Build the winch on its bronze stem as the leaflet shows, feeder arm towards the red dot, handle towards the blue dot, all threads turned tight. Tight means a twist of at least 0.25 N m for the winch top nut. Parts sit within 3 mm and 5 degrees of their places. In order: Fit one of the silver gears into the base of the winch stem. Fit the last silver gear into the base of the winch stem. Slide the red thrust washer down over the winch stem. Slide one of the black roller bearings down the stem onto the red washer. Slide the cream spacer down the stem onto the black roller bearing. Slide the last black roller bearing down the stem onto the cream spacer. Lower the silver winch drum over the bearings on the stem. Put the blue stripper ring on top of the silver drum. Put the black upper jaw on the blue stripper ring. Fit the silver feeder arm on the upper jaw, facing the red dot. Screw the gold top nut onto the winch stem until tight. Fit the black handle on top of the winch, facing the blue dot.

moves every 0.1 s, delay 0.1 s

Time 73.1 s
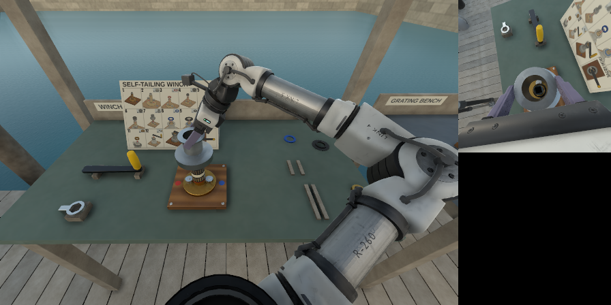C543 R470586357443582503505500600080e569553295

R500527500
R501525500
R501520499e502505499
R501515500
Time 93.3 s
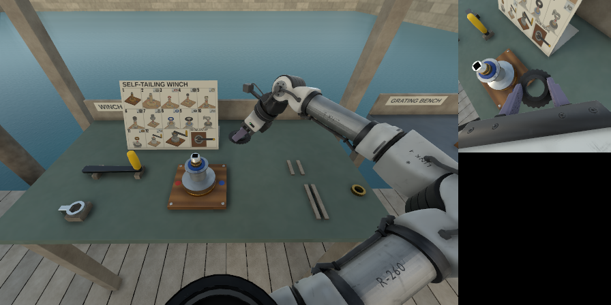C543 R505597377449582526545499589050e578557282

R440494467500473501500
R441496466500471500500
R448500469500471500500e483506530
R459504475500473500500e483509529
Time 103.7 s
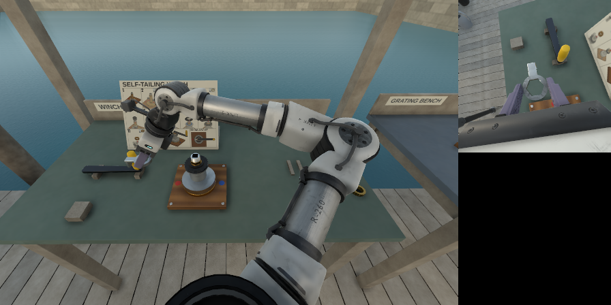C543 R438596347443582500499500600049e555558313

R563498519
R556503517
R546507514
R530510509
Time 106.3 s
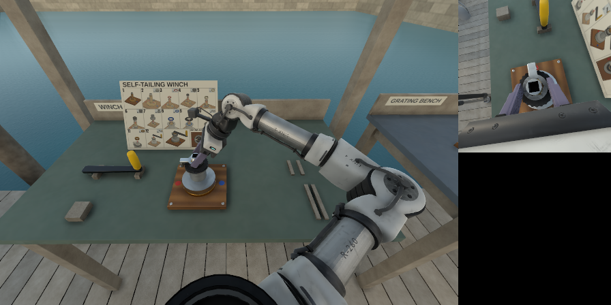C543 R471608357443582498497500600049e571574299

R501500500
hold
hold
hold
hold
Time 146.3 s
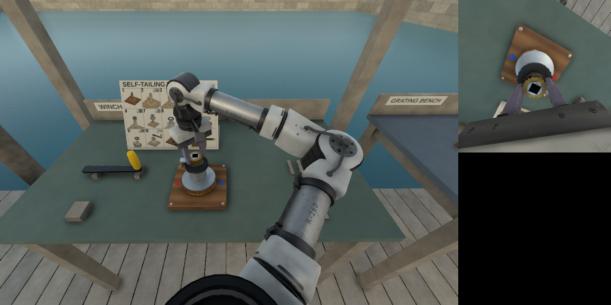C543 R472606357500600500421500439044e551566318

R500500500500557500500
R500500500500559500500
R500500500500560500500
R501500500500560499500
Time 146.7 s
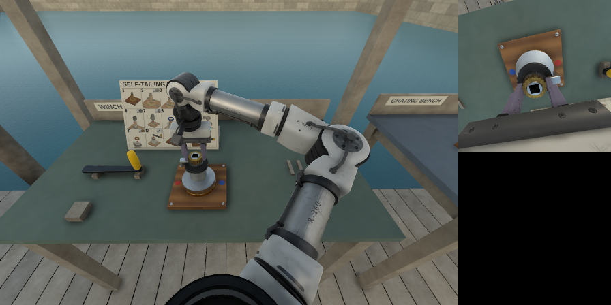C543 R472607357500600500400500507044e552561316

R501500500500560499500
R501500500499559499500
R501500500499559500500
R501500500499560500500
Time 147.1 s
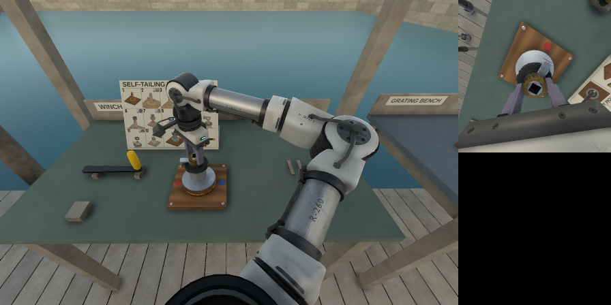C543 R472607357500600500439500579044e552555315

R501500500499560499500
R501500500499560499500e498492498
R501500500499559499500e499497499
R501500499499559500500e501502500
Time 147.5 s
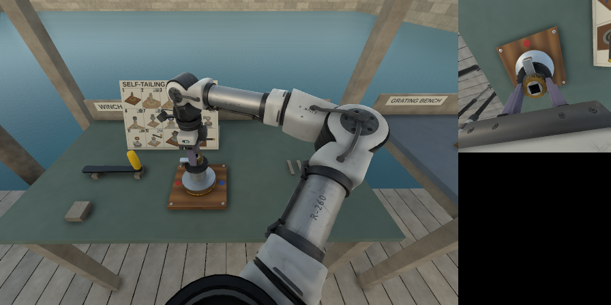C543 R472607357500600500507500600044e551550313

R501500499499560500500e500502501
R501500499499560500500
R501500499499559500500e500501500
R501500499499558500500e501502500
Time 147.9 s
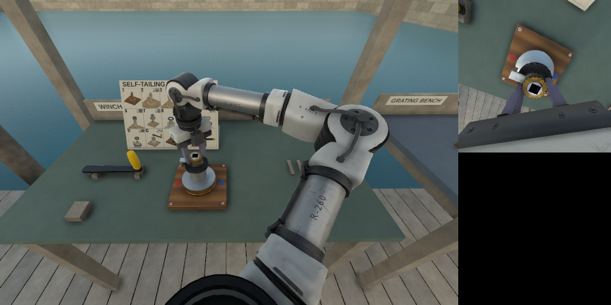C543 R472607357500600500585500553044e551549313

R501500499499550500500
R500500499500539500500e500499500
R500500499500528500500e501509503
R500500499500520500500
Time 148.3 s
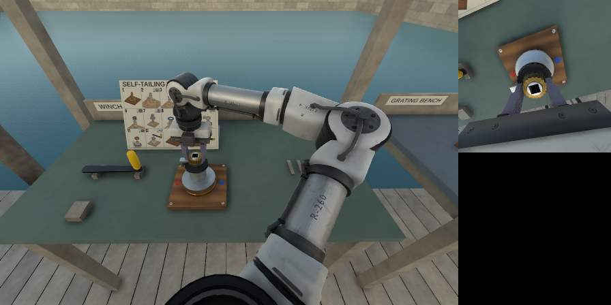C543 R472607357500600500599500486044e551549313

R500500499499517500500
R500500499499516500500
R500500499499516500500
R500500499500516500500
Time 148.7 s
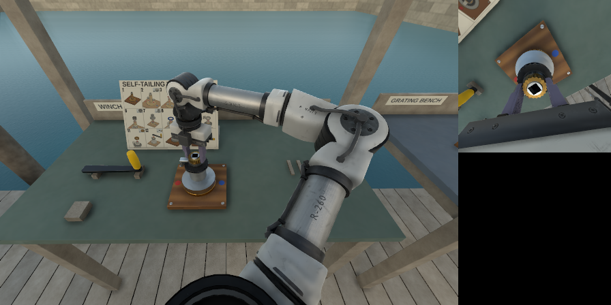C543 R472607357500600500592500460044e551549313

R500500499500517500500
R500500500500495500500
hold
hold
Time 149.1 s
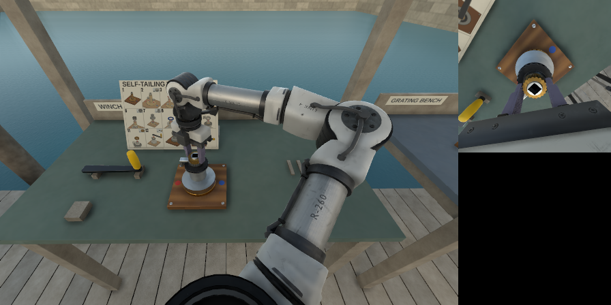C543 R472607357500600500586500449044e551548312

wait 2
R500500500500502500500
R500500500500506500500
R500500500500510500500e500502501
R500500500500512500500e501506502
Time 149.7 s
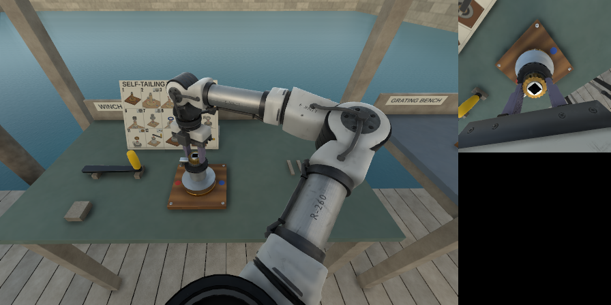C543 R472607357500600500587500451044e551548312

R500500500500509500500
hold
hold
R500499500500504500514
R500498500
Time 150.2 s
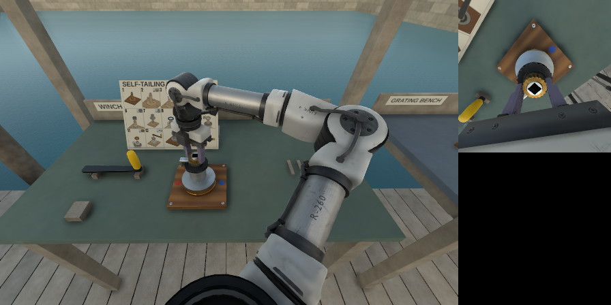C543 R472607357500600500584500446044e551550313

hold
hold
hold
hold
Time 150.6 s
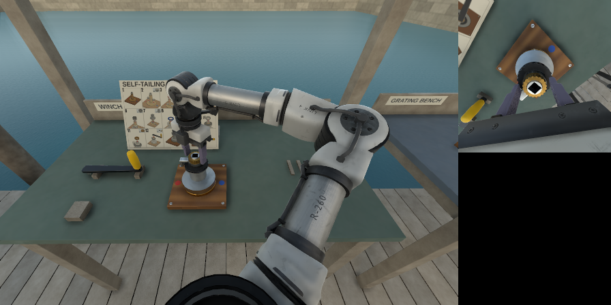C543 R472606357500600500582500443058e551549313

R500499500
R500498500
R498493501500499500500
R494487503500497500500
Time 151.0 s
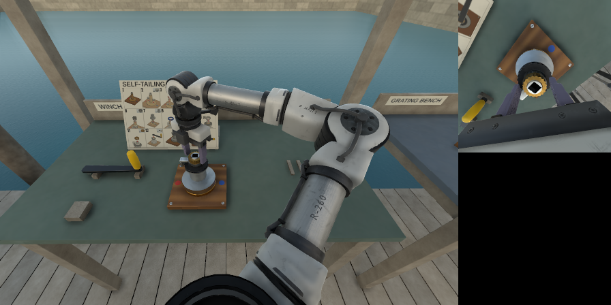C543 R472606357500600500582500443058e551549313

R482481508500489500500
R470480513500479500500
R457485517500470500500
R449491519500466500500
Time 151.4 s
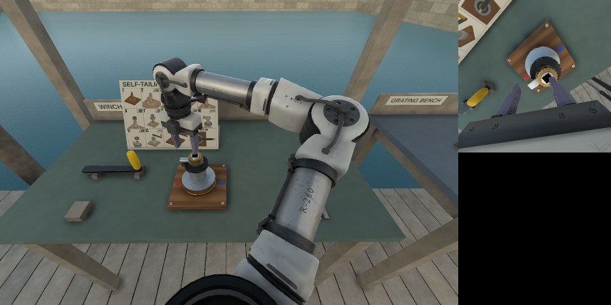C543 R463598361500600500592500460058e544548317

R444498518500464500500
R442502517500464500500
R442506515501464501500
R443509514501464501500
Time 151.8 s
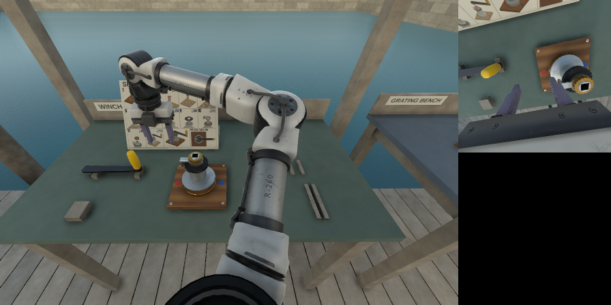C543 R441597368500600499600500510058e523550328

R445512512501464501500
R446513510501464500500
R447516508501464500500
R449517506500464501500
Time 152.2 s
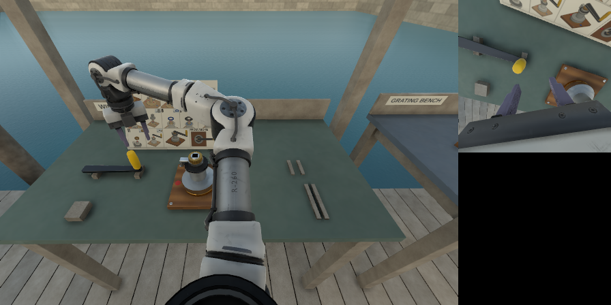C543 R418602373500600500582500557058e501556333

R453521504500464501500
R457522501501464501500
R461526499501465501500
R466528498501466501500
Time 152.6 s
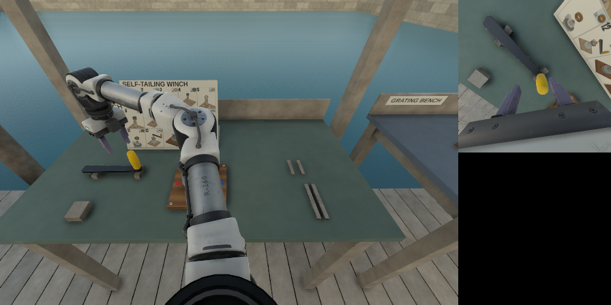C543 R399610374500600499544500590058e481562333

R475529498501469501500
R484526498501474500500
R492521499500482500500
R496514499500489500500
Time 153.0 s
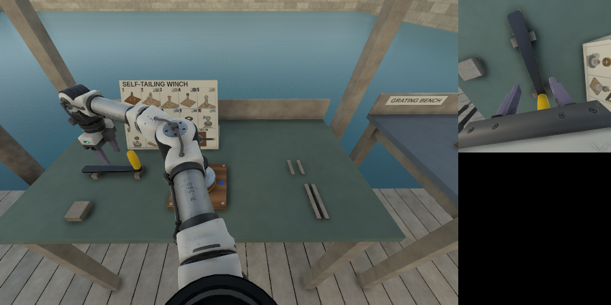C543 R390621373500600500504500600058e471568331

R500507500500495501500
R500502500
hold
hold
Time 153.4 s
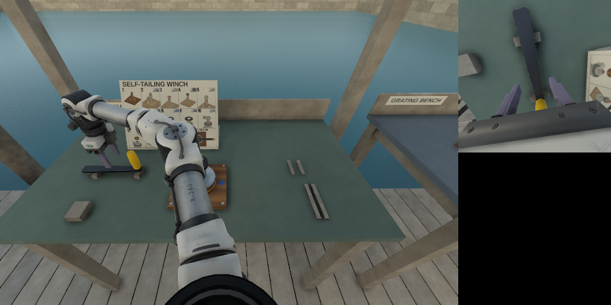C543 R390624373500600500497500600058e470570331

R500507500500500500492
R500515500500501500500
R500524500
R500526500
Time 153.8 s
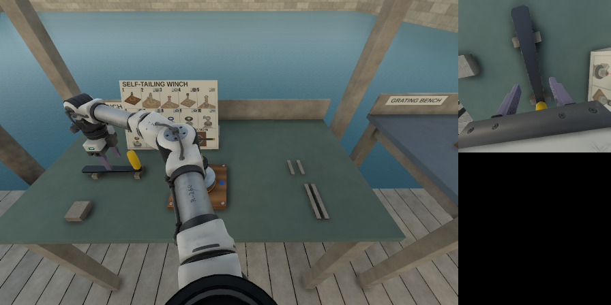C543 R390628373499600500498500600058e470571332

R500525500
R500522500
R500516500
R500510501
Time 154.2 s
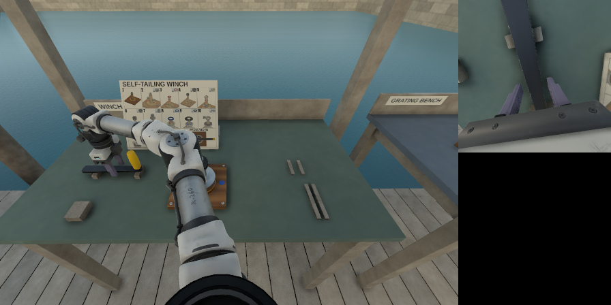C543 R390638372500600500498500600050e470576332

R500505500
R500502500
hold
hold
hold
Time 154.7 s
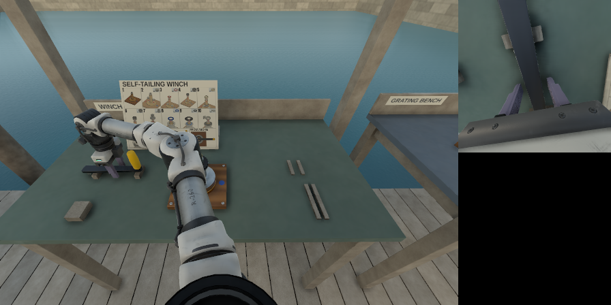C543 R390640373500600500498500600050e470578332

R500500500500500500460
R500500500500500500460
R500500500500500500460
R500500500500500500460
R500500500500500500470
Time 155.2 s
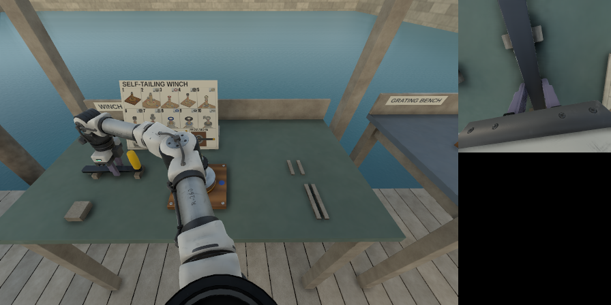C543 R390640373499600500498500600028e470578332

hold
R501499500
R504493500
R509484501
R520470502
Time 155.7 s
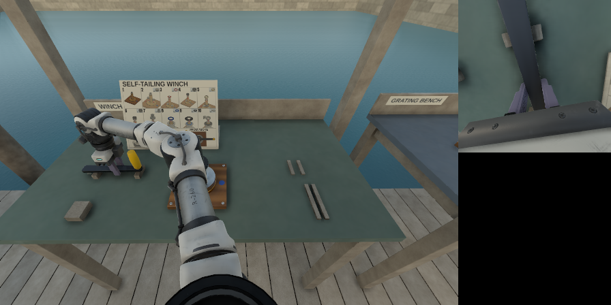C543 R390639372500600500498500600028e471577332

R532459502
R545454504
R554456503
R560461502
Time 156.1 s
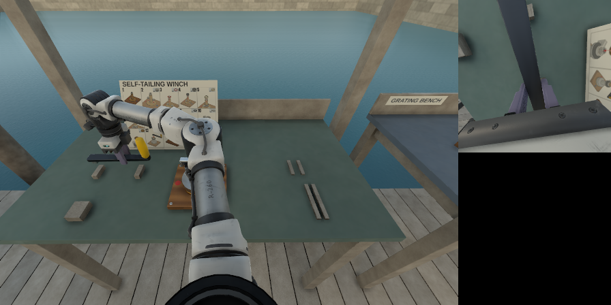C543 R405623374499600500498500600028e484570335

R563466500
R565470498e558489495
R566472496e558491491
R567475494500500499500e559491486
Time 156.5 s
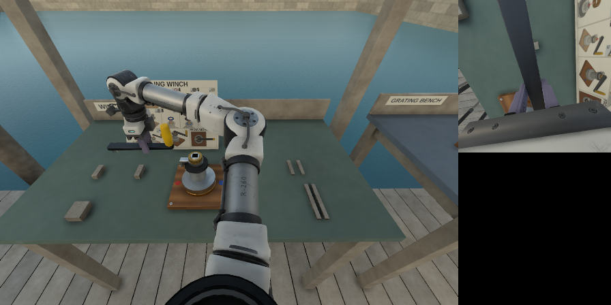C543 R430610374499600500498500600028e508563334

R567477492e557489482
R567480490e558491477
R568481488
R568483486
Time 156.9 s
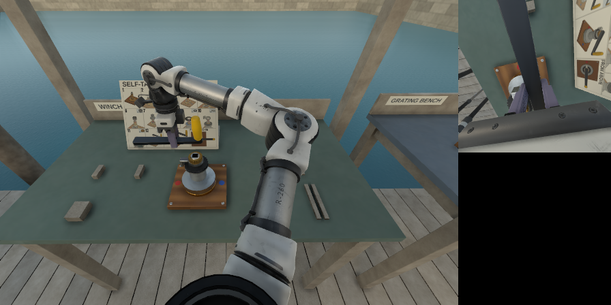C543 R457601370499600501499499600028e532559327

R568485484e552484462
R567488482e550483457
R566491480e547490456
R558496481
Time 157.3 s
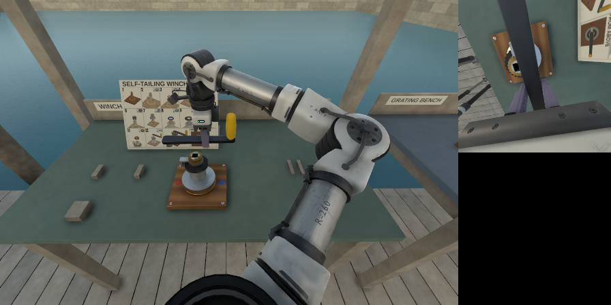C543 R484595364500600500499500600028e553554313

R548502484
R531506489
R516508493
R506506497
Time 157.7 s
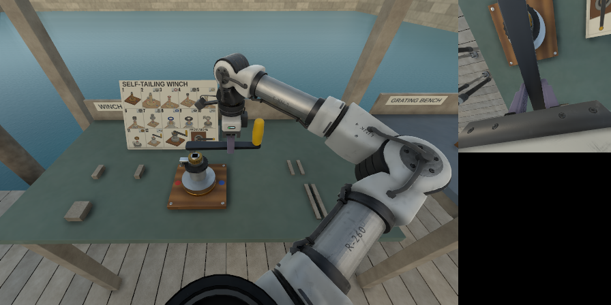C543 R501597358500600500499500600028e567556299

hold
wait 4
R500499501
hold
hold
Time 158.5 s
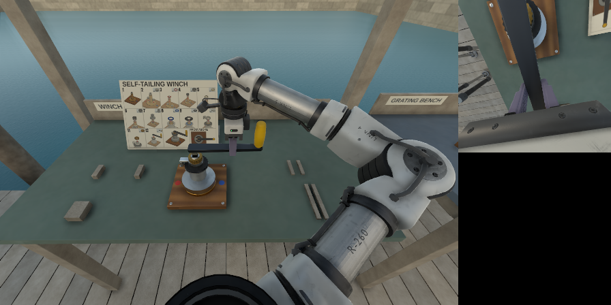C543 R502598358500600500498500600028e568557298

hold
R500502499
R500504498
R500505498
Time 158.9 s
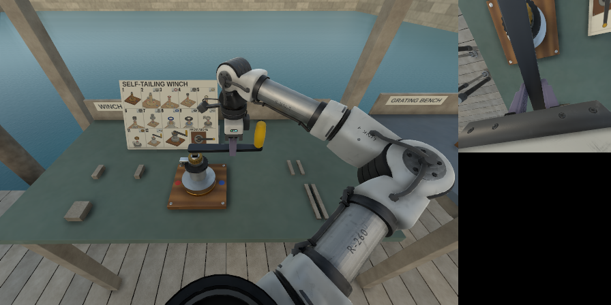C543 R502599357500600500498500600028e568557298

R500504499
R500503500
R501503500
R500503500
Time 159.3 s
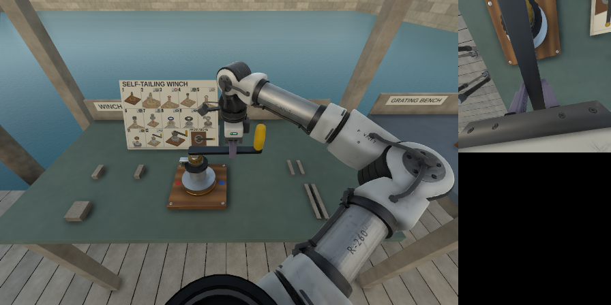C543 R502600357500600500499500600028e569558298

R500503500
R500502499500500499500
hold
hold
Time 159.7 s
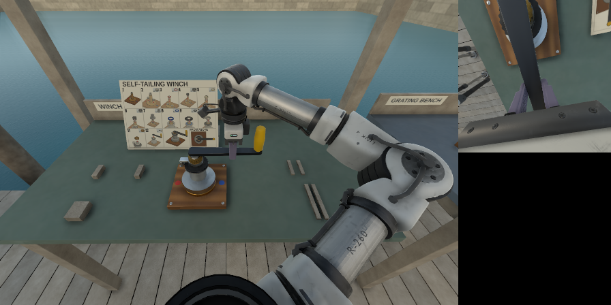C543 R502602357500600500499500600028e569558298

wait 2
R500499501
hold
R500502501
R500504500
R500505500
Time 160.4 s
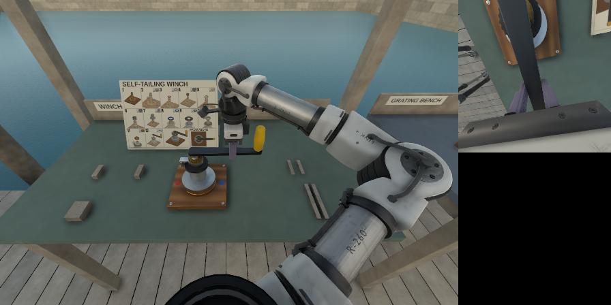C543 R502602357500600500499500600028e569558298

R500505500
R500505500
R500505500
hold
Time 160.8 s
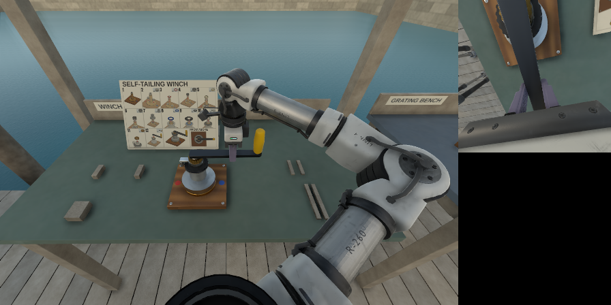C543 R502604357500600500499500600028e569560298

hold
hold
R501500500500500499527
hold
hold
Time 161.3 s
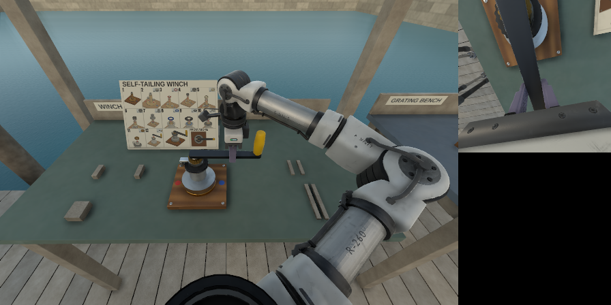C543 R502605357500600500499500600028e569560298

R500500500
R500500500500500500500
hold
R500497500
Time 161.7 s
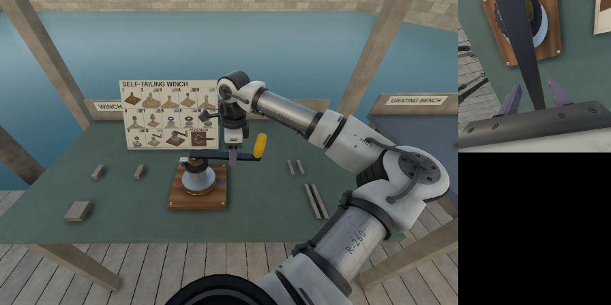C543 R502605358500600500499500600055e569560298

R500482500
R500463500
R499447500
R499440500
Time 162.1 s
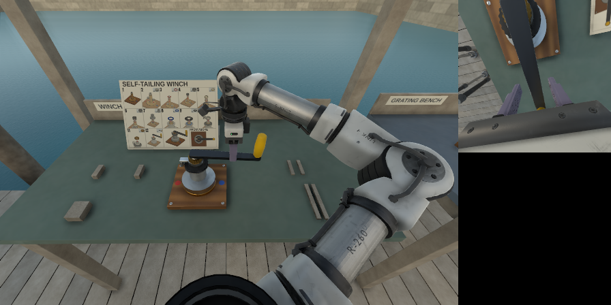C543 R503598358500600500499500600055e568557298

R500443500
R500452499
R500471499
hold
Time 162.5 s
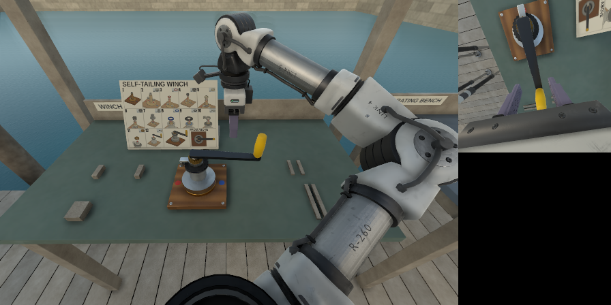C543 R502576358500600500499500600055e564546298

hold
hold
hold
hold
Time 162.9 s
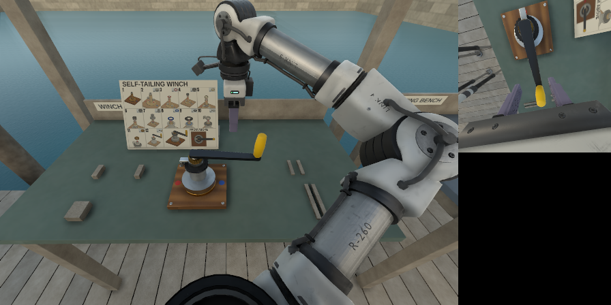C543 R502573357500600500499500600055e563544298

hold
hold
hold
hold
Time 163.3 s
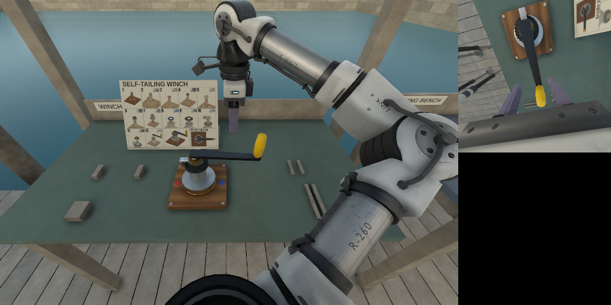C543 R502573357500600500499500600055e563544298

hold
hold
hold
hold
